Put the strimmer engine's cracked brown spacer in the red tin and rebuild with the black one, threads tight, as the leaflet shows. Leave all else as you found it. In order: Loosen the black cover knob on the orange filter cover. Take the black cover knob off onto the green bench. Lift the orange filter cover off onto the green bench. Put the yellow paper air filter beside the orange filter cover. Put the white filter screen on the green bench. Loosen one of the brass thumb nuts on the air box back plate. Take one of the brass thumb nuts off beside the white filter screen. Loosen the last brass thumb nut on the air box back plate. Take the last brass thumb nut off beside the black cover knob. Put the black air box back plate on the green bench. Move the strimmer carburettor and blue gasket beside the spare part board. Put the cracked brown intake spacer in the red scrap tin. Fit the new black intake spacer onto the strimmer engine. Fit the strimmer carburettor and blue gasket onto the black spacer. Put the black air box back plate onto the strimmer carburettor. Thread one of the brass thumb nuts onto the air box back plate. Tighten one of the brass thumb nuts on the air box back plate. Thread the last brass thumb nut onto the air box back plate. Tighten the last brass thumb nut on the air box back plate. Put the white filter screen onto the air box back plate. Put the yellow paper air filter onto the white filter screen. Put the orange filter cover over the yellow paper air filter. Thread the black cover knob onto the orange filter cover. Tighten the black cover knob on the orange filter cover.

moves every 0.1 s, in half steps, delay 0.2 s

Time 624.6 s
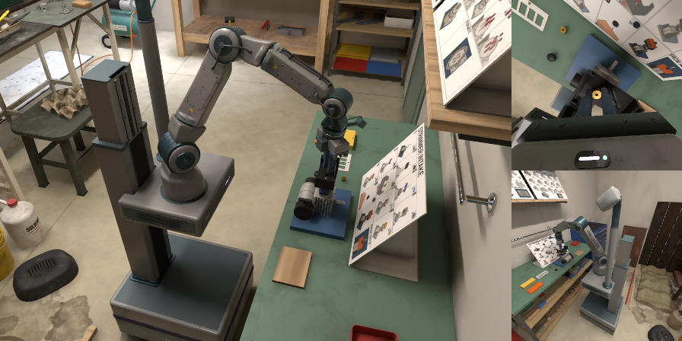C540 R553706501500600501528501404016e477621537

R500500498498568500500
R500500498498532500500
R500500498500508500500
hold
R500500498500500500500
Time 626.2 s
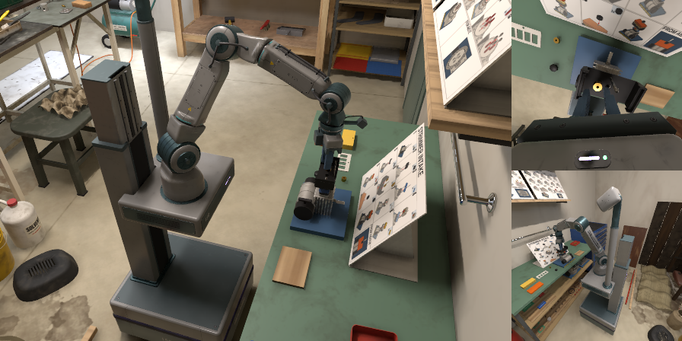C540 R550702501500600500521500402025e474620539

R500500500500382500500
R500500500500380500500
R500500500500380500500
R500498500500382498500
R500498500500382498500
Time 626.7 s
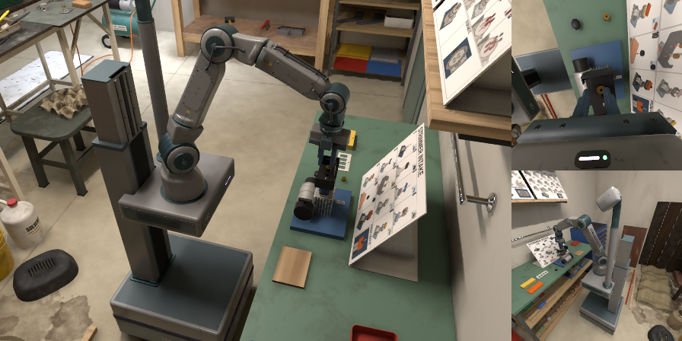C540 R550702501500600500596500473025e472617531

R500500500500382500500e498498488
R500500500500382500500
R500500500500382500500
R498500498500380500500
R500500500500380500500
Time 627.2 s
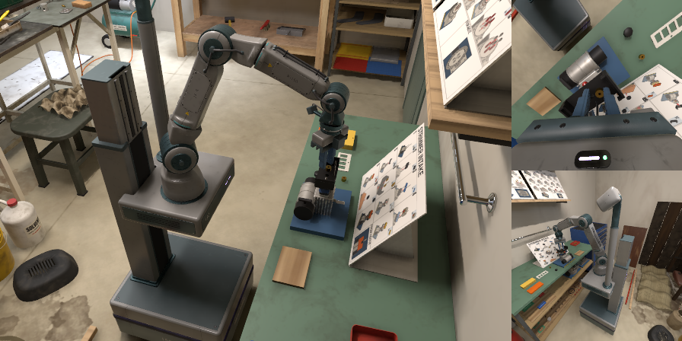C540 R551702501500600500569500573025e470616527

R500500500500382498500
R500500500500382498500
R500500500500382500500
R500500500500380500500
R500500500500380500500
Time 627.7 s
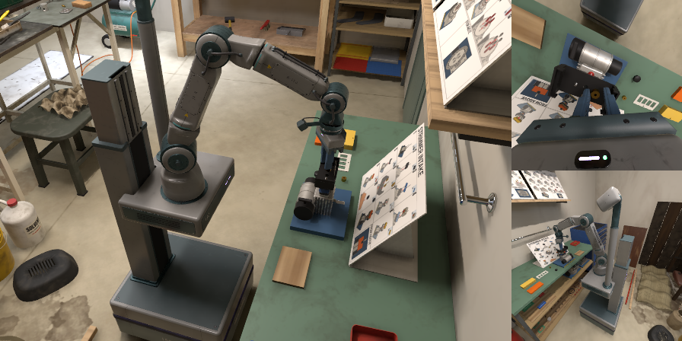C540 R550702501500600500467500595025e469616522

R500498500500382498500
R500498500500382498500
R500500500500382498500e498500496
R500500500500382500500
R500500500500380500500
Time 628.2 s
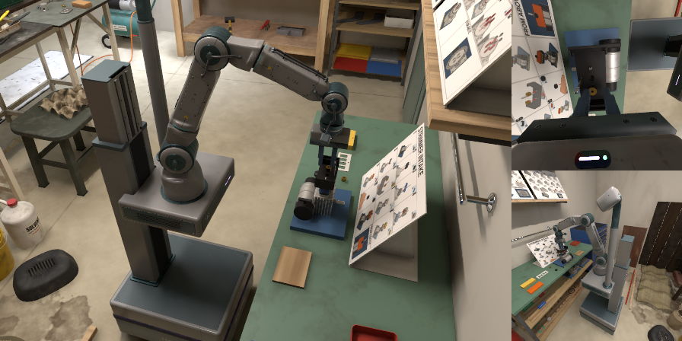C540 R550702501500600500400500504025e468615518

R500500498500380498500
R504508498500390498500
R512522496500404500500
R514526496500432500500
R506516498500466500500
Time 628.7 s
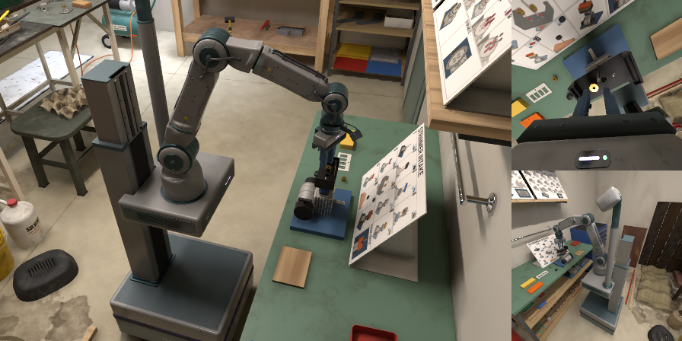C540 R551703501500600500440500420025e468616516

R500502500
hold
hold
hold
R500500500500500500483
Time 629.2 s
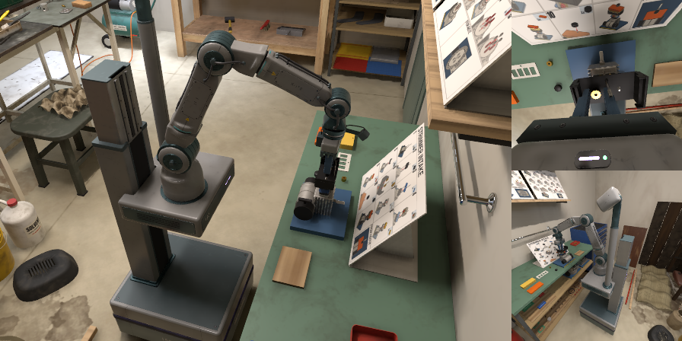C540 R553706500500600500468500405025e471617514

hold
hold
hold
R500500498500506500500
R500500498500536500500
R500500498500568500500
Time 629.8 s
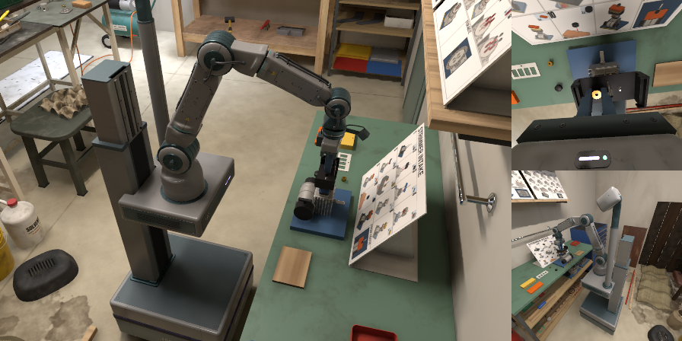C540 R553706501500600500466500406015e471617515

R500500498500596500500
R498500498500612500500
R498500498500620500500
R498500498500622502500
R498500498500620502500e506500520
